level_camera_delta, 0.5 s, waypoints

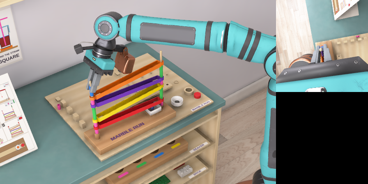R -196 940 1230, -34 91 -25, -60 0 80, 11. Camera 1209, -3 62 79, 100 4 0

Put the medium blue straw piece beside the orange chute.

R500505500499500501515
